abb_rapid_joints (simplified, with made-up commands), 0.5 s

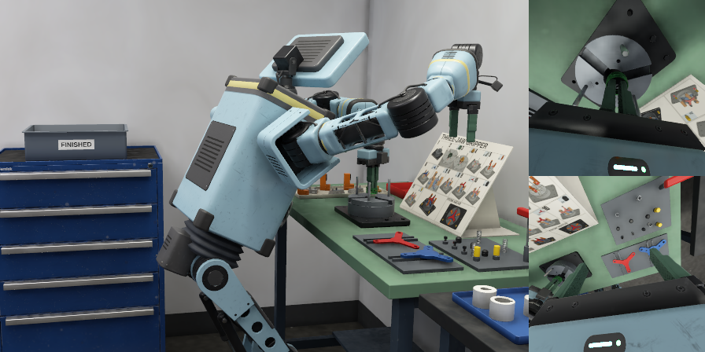R joints 152 62 -96 92 -72 114 -131, 461 -401 309, 1 0 -100, -27 -96 0, 110. L joints 129 9 -97 102 101 -83 25, 409 -31 108, 0 0 -100, 92 39 0, 7. Torso joints 406. Base. Camera -665 -1852 487, 35 92 -17, 93 -36 1
T_ROB_R: MoveAbsJ [151.7,61.8,-95.6,92.5,-71.6,114.0,-130.7], v10, fine, tool0;
T_ROB_R: g_MoveTo 110.0;
T_ROB_L: MoveAbsJ [129.4,9.1,-96.8,102.4,101.2,-82.8,25.0], v10, fine, tool0;
T_ROB_L: g_MoveTo 6.7;
Set_torso [406.5];
Set_base [0.0,0.0,0.0];

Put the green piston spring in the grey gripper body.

T_ROB_L: MoveAbsJ [127.6,7.5,-99.6,102.0,99.4,-80.5,24.9], v60, fine, tool0;
T_ROB_L: g_MoveTo 10.0;
